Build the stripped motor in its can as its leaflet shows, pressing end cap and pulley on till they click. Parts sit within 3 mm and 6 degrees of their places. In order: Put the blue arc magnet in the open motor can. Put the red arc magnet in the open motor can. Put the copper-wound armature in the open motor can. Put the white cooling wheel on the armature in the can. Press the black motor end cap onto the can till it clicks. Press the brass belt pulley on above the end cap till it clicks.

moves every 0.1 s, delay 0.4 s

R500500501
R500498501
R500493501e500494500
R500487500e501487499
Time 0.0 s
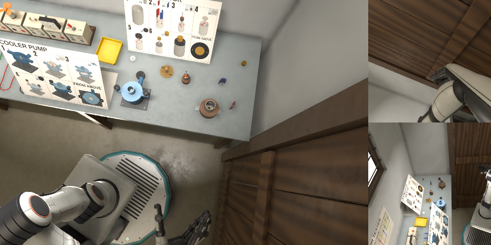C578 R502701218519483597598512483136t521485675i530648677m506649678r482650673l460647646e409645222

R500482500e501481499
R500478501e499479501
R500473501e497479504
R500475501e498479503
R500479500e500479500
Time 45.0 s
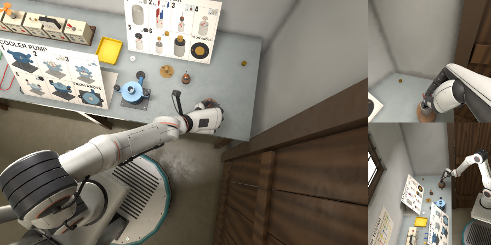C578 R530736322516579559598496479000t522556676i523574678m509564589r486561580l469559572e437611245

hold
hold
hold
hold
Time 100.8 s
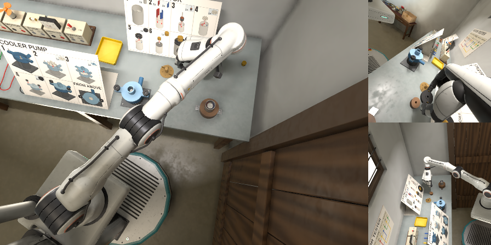C578 R512738359499600500403499526023t522535676i521595678m509564589r486560580l469559573e473674281

R521499459499503499500
R515498469499503500500
R510499480
R504499490
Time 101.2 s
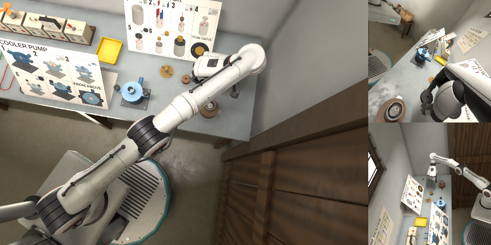C578 R527739339500600501406499533023t522535676i521595678m509564589r486560580l469559573e478665272

R500499497500500499500
hold
hold
hold
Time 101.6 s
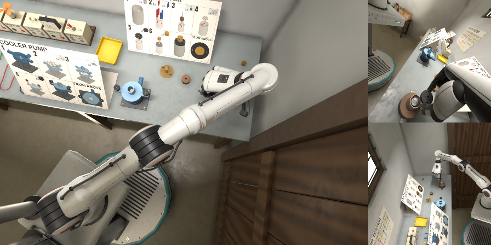C578 R533739329499600500407499535023t522535676i521595678m509564589r486560580l469559573e480662267

hold
hold
R497499499
R497499500
R498499500
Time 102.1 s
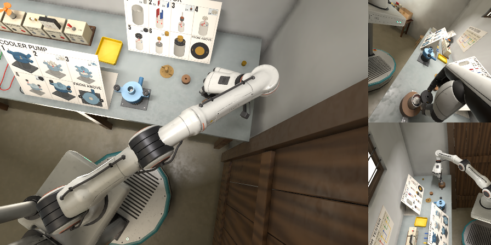C578 R533739329500600500407500536023t522535676i521595678m509564589r486560580l469559573e480661267

hold
hold
R498502495500499500500
R497505492
R497506493500499500500
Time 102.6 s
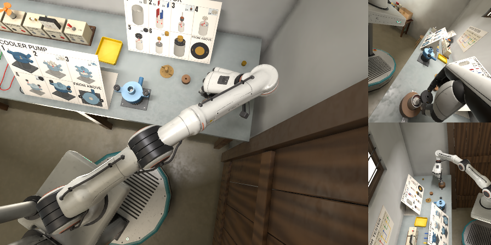C578 R532739330500600500407500536023t522535676i521595678m509564589r486560580l469559573e480661267

R498506496
R499504498
hold
R499499499
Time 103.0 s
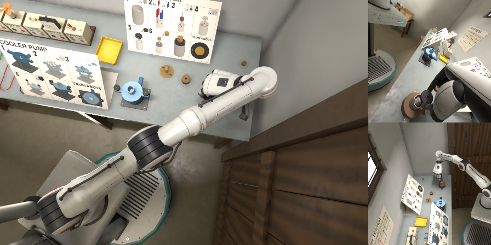C578 R532741327500600500406500534023t522535676i521595678m509564589r486560580l469559573e479659266

hold
hold
hold
hold
R499501499
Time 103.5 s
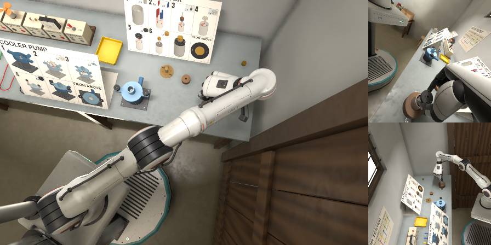C578 R532742327500600500406500534023t522535676i521595678m509564589r486560580l469559573e479659266

R499502499
R499502499
R499502499
R499503499
R499504499
R499504499
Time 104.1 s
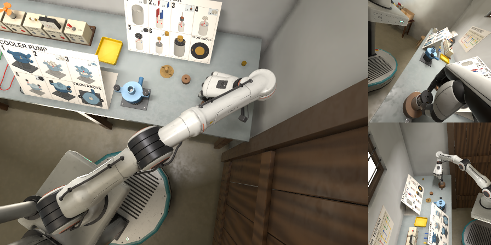C578 R532743327500600500406500534023t522535676i521595678m509564589r486560580l469559573e480660266

R499504499
R499504500
R499504500
R499504499
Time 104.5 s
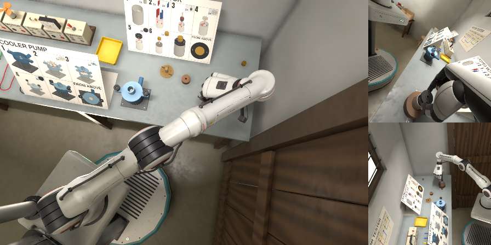C578 R532745327500600500406500534023t522535676i521595678m509564589r486560580l469559573e480660266

R499504499
R499504499
R499504500
R499504500
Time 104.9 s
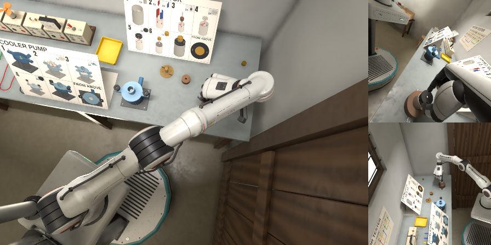C578 R532747327500600500406500534023t522535676i521595678m509564589r486560580l469559573e480661266

R499504499
R499504499
R499504499
R499499499
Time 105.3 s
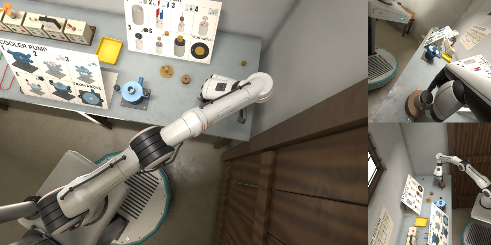C578 R532750327500600500406500534023t522535676i521595678m509564589r486560580l469559573e480662266

hold
hold
hold
hold
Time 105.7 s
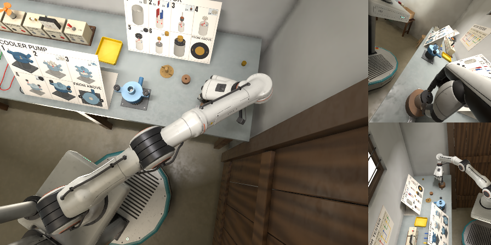C578 R532751327500600500406500534023t522535676i521595678m509564589r486560580l469559573e480662266

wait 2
Rt502524493i503477493m500500501r500501500
Rt503531491i505470490
Rt503531491
Rt503532490i505468489m500500499
R499500500r500501499
R499502500
R498503500
R498505500
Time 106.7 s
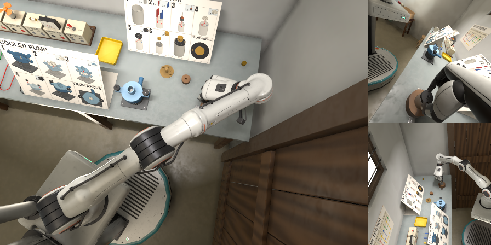C578 R532751327500600500406500534022t522536676i521594678m509564590r486560580l469559573e480662266

R499506500
R499508499
R498508500
R499499500
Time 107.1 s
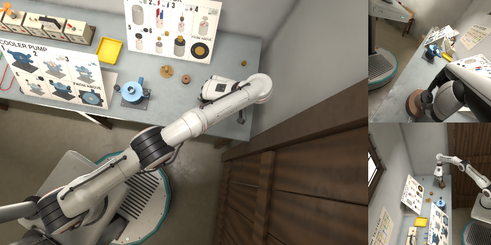C578 R532751327500600500406500534021t522536676i521594678m509564589r486561580l469559573e481663266

hold
hold
hold
hold
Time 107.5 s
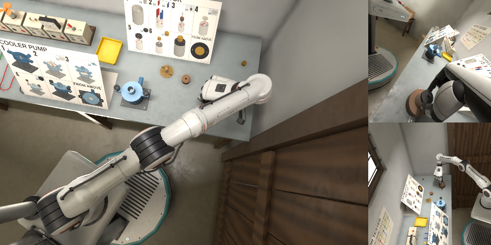C578 R532751327500600500406500534022t522536676i521594678m509564589r486561580l469559573e481663266

hold
R499499499
hold
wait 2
Rt502527493i505472492
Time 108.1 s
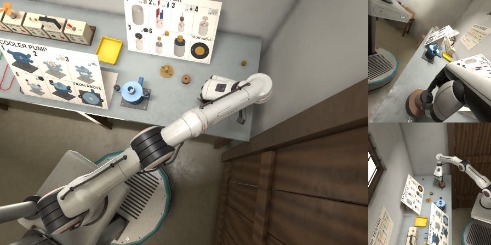C578 R532751327500600500406500534022t522536676i521594678m509564589r486561580l469559573e481663266

Rt501512498i502488498
Rt500499500i500501500
Rt500499500
Rt500499499i500501499
Rt500498500i500501500
Rt500496500i500504500m500500501r500500501l500500501
Rt500496500i500506500m500499507r500500504l501498505
Rt500498500i500504500m500497510r500498505l500498504
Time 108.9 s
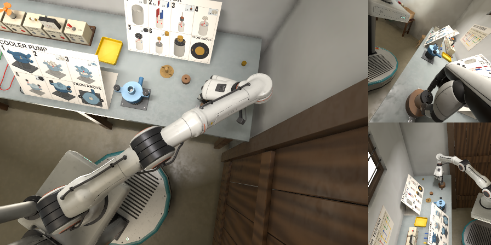C578 R532751327500600500406500534025t522534676i521597678m509564589r486561580l469559573e481663266

Rm500498511r500497509l501497508
Rm500500508r500499506
Rm500500503r499501505l501499506
Rm499500503r500500503
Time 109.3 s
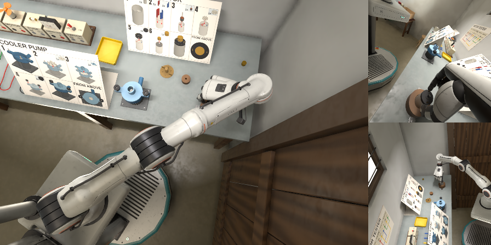C578 R532751327500600500406500534031t522530676i521602678m509562595r486560584l469557576e481663266

Rm499500503
Rr500499502
R499498500r500499502l500500501
R499492500m500501501
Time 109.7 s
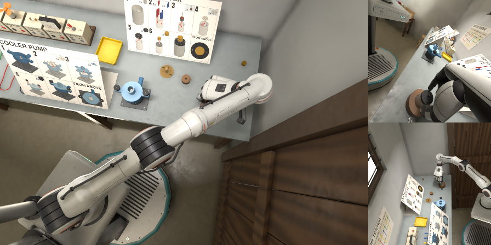C578 R532751327500600500406500534030t522530676i521602678m509561603r486559592l470555584e481663266

R499484500r500499501
R498477500499505500500
R496476499498511501500i500498500
R495481497496518502500t500504500i500495500
R494490496495523503500
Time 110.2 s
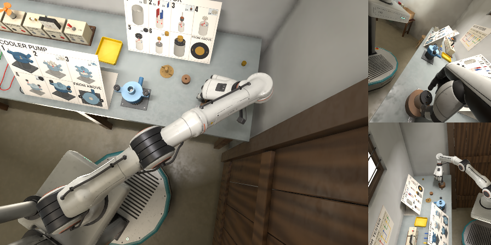C578 R532747327500600500406500535031t522530676i521603678m509562605r486557594l469555585e480661266

R493495495495526504500i500495500
R493496495496526504500t500503501i500496500
R493495494496526505500
R493495494497526505500t500499500i500499500
